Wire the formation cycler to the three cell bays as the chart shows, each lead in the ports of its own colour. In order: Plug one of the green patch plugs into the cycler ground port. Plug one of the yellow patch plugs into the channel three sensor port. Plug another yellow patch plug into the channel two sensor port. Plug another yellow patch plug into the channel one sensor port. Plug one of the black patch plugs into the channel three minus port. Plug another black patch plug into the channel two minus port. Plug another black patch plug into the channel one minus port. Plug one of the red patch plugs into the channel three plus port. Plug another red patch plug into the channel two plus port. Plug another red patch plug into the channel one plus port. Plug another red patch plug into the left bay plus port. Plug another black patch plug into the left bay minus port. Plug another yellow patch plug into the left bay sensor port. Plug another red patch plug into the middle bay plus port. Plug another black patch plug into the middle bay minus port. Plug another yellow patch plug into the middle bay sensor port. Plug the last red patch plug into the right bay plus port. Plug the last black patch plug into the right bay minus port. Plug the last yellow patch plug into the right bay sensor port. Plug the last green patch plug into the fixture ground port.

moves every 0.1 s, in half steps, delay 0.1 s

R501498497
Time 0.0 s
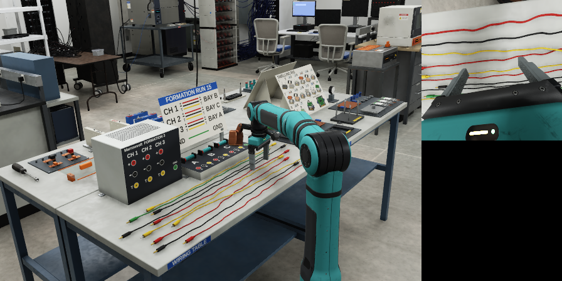C521 R544680659500600500444500417110

R501492497
R501482497
R500454493
R499420488
R498388479507490507500
R497370471517476515500
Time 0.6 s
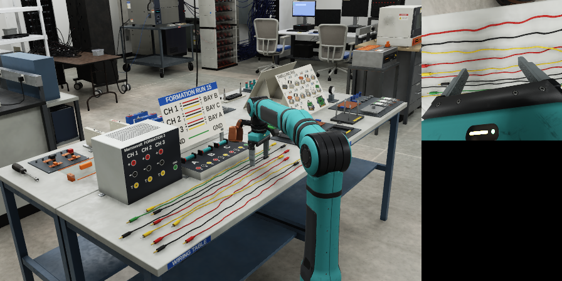C521 R544673658500600500444500417110

R494366458527462523500
R491372452532454528500
R487378444534450531500
R486382435534450531500
R486384425534450531500
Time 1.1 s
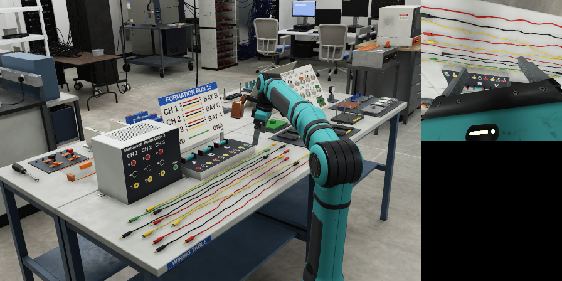C521 R542647651484598514464508407110

R489386417532452530500
R488388410531452529500
R488390403531454529500
R489392396527460526500
R490394390522466523500
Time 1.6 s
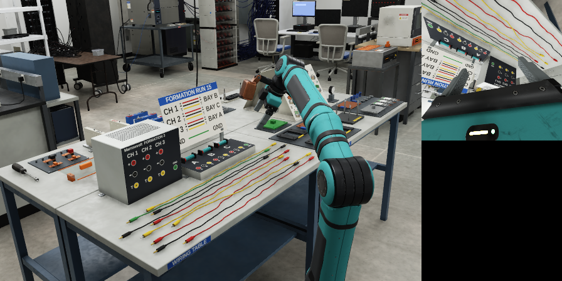C521 R539619631451583527501531405110

R493406397517476515500
R495424412
R497450437503494503500
R500470461499498502500
R502486484
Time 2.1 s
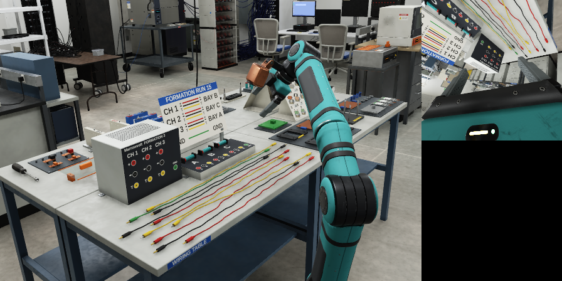C521 R537599610438574527513543411110

R502494494
hold
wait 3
R503498499
R505498498
hold
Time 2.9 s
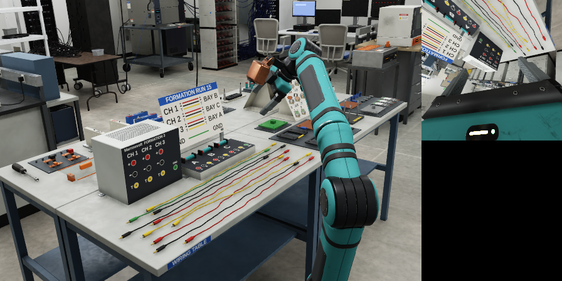C521 R537598608437573526513543411110

hold
hold
E497503
E480521
E453550
E427577
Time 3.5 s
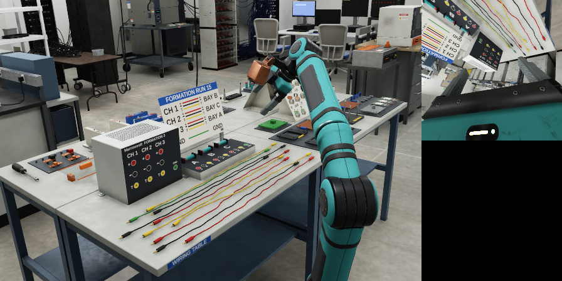C521 R537598607437573526513543411110

E417588
E429576
hold
hold
hold
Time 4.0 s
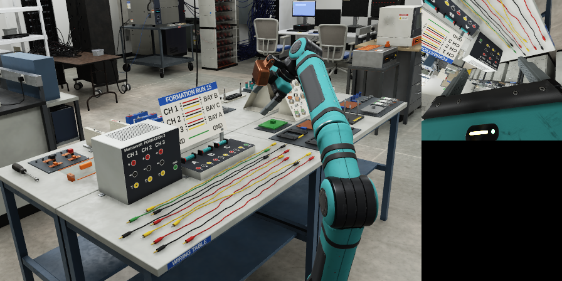C521 R537598607437573526513543411110

hold
hold
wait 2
R494502499500500500460
R482510495500500500460
R455526491500500500460
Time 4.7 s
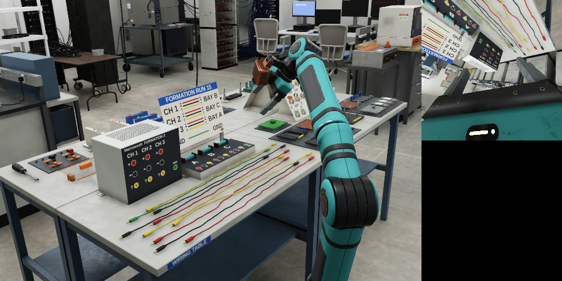C521 R537598607437574526513543411093

R429542486500500500460
R410554483498498500460
R400560481498496502475
R392564482496494501500
R386568480494492501500
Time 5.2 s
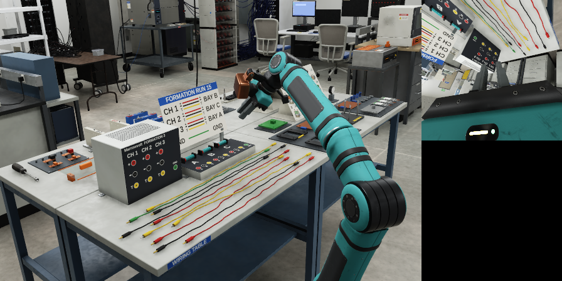C521 R519609604438574524514542410019

R380574478492488501500
R376578478489482502500
R374580477487478502500
R376580476485476501500
R376582476484476500500
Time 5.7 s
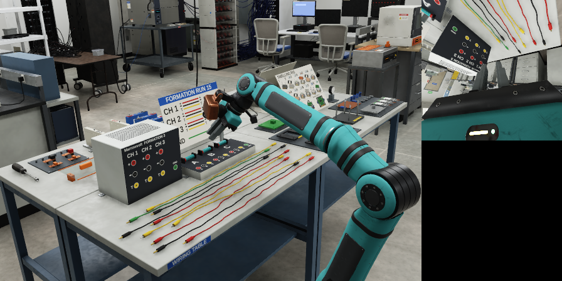C521 R491626600436576512525535410019

R376582476481474501500
R377586478481472500500
R380586478480472501500
R383588479480470502500
R387588477478468500500
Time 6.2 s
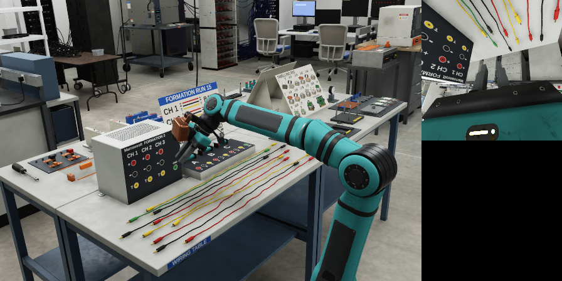C521 R465644595436577491541524412019

R389592478475466500500
R393594481474464501500
R401596483473462501500
R410598484473460500500
R426594486477466499500
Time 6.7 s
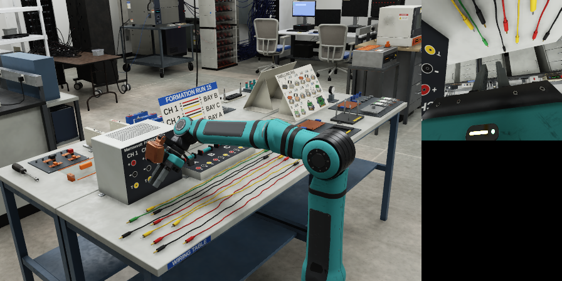C521 R438667590444571458566507425019

R446588490484476499500
R470566492492488500500
R488540495
R499518498498500501500
R500506500
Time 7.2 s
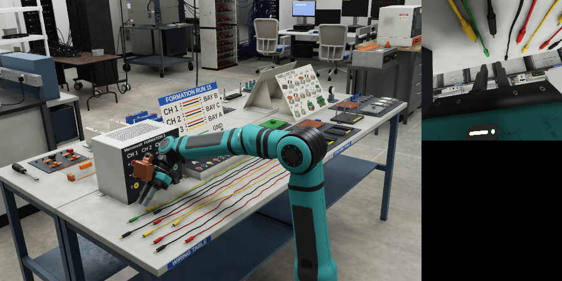C521 R429684588452567444576500435019

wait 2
R502498499
hold
R499500496
R491504489
R480514483500502500500
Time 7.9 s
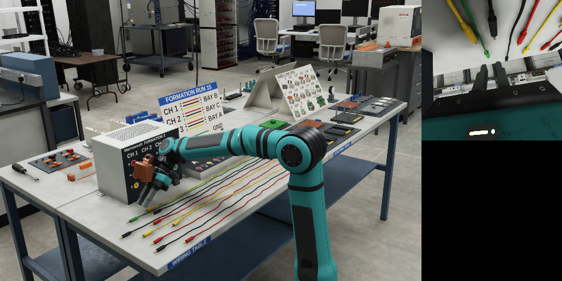C521 R429684588451567444575500434019

R468526475
R466538474500504500500
R475546477500502500500
R488542487
R496528493
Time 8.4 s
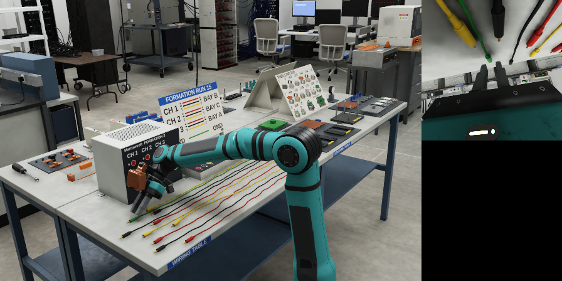C521 R422691584450567445574500433019

R500514497
hold
R501500499500500500480
hold
hold
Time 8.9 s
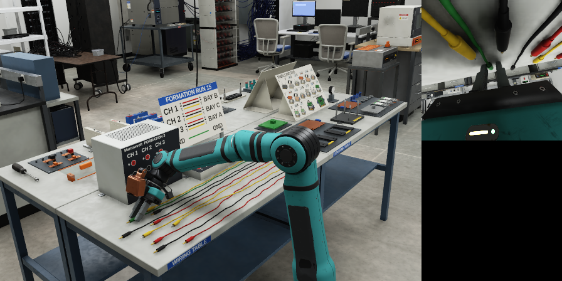C521 R422695583450567445574500433016

hold
R503494500
R503484500
R511460506
R523428517
R549410534501512501500
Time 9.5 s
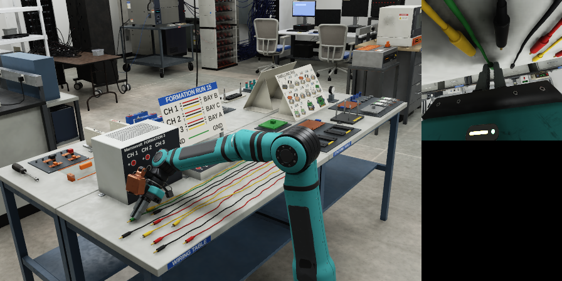C521 R422693583451567444574499433010

R575412548500532500500
R594428557500554500500
R600446560500568500500
R598464563502574501500
R598478567503578499500
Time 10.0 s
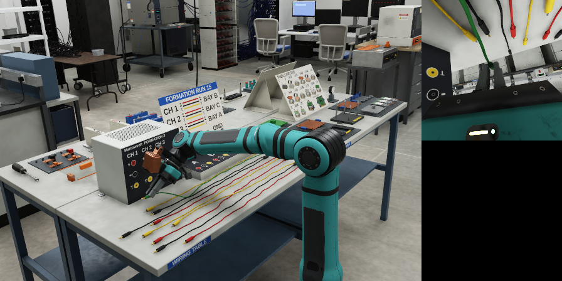C521 R438676594437566460553499415010

R594486572503578499500
R593492576501580498500
R587498583502580498500
R579504587502582498500
R568508589502580500500
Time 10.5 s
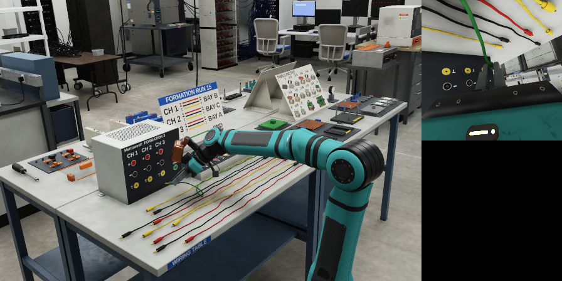C521 R459672611426567502496499400010

R553512588502580500500
R537514595502572499500
R515518614502558499500
R493522624502540499500
R473522612502522499500
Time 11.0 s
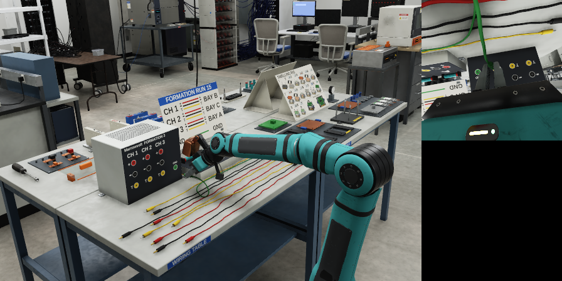C521 R470675629437567540446499416010

R464516584503510500500
R470508548
R481504521
R492498507
hold
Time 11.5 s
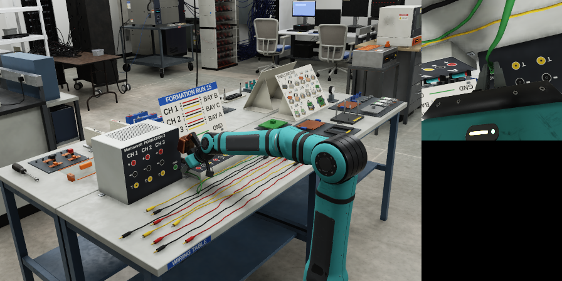C521 R464679650444567548435500424010

hold
hold
hold
R500498497
hold
hold
R500496497
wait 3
R503498500
R505500503500502500500
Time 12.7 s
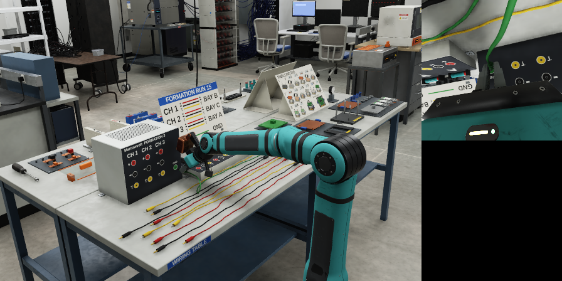C521 R463679650444567549435500424010

R508500506500504500500
R509500508500504500500
R505498509
R500498508
R494498508
